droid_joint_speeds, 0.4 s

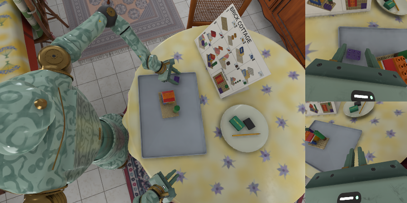R joints 95 66 -114 126 36 -39 -107, 484 -203 174, 66 41 -63, 53 -85 1, 12. L joints 77 59 -109 98 10 -28 -85, 560 302 58, 75 -22 -63, -27 -96 1, 57. Torso joints 306. Base. Camera 384 -83 1039, 2 25 -97, 100 -6 1

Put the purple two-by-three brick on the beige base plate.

[-0.11, 0.48, 0.00, 0.05, -0.15, 0.02, 0.09, 0.90, 0.00, 0.00, 0.00, -0.01, 0.00, 0.01, 0.00, 0.48, 0.000, 0.000, 0.000, 0.000]
